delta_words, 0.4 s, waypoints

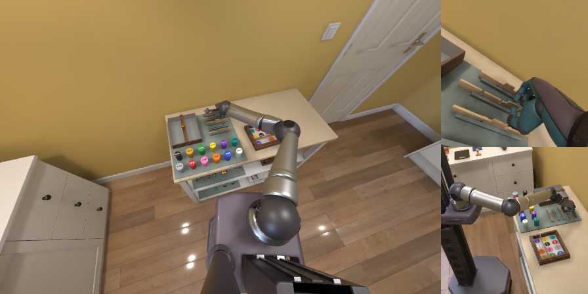R -12 774 728, -2 99 10, -19 -11 98, 1, tips 18 35 107, 19 59 108, 7 44 74, -9 40 66, -21 39 59. Base. Camera 811, 0 86 51, 100 0 0

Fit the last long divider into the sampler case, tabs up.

R left 1 down 5 tipaway 0 close 1t500504500i501492500m500500500r500500500l500500500 B500500500
